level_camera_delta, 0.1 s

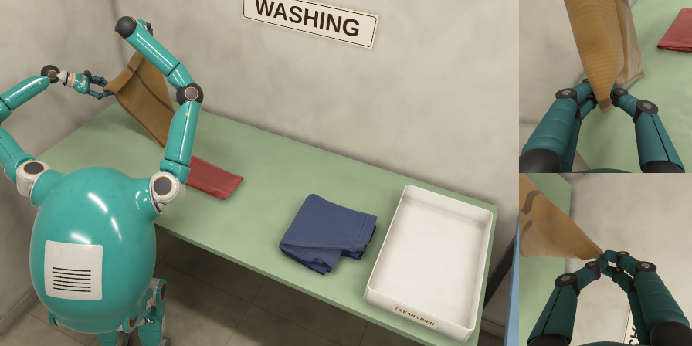R -399 770 1663, 7 50 86, 4 -86 50, 0, tips 0 -5 146, 12 6 147, -12 0 147. L -597 1034 1684, 79 50 35, 10 45 -89, 0, tips 0 8 147, 12 -5 147, -12 -4 148. Base. Camera 1297, 2 66 75, 100 -3 0

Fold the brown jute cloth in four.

R505500501500500500500t500516491i500487494m500489494 L487484504508493508500t500482490i500513494m500515493 B500500500
